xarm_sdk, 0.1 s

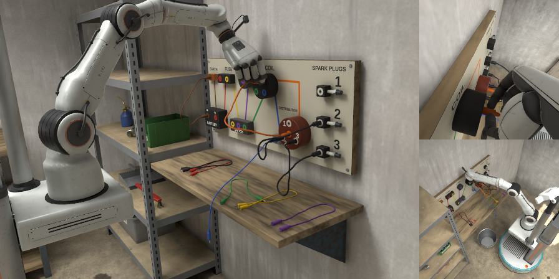R 777 82 1134, 39 12 -91, -11 -98 -18, 0, tips 20 52 153, 26 80 156, 9 64 89, -14 60 80, -31 59 73. Base. Camera -118 -1049 1315, 49 83 -26, 85 -52 -7
arm.set_servo_cartesian([776.7, 81.9, 1134.4, -169.2, -21.4, -10.3])
arm.set_gripper_position(0)
arm.move_thumb(19.9, 51.7, 152.9)
arm.move_index(25.9, 80.2, 155.8)
arm.move_middle(9.3, 63.7, 89.4)
arm.move_ring(-14.2, 60.5, 79.5)
arm.move_little(-31.0, 59.2, 72.5)
base.move(0.0, 0.0, 0.0)

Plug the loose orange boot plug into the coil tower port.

arm.set_servo_cartesian([779.5, 82.0, 1133.8, -169.5, -21.1, -9.6])
arm.move_thumb(20.4, 51.2, 153.0)
arm.move_index(26.0, 80.2, 155.8)
arm.move_middle(9.3, 63.8, 89.5)
arm.move_ring(-14.6, 60.1, 79.4)
arm.move_little(-30.3, 58.9, 72.9)
base.move(0.1, 0.0, 0.0)
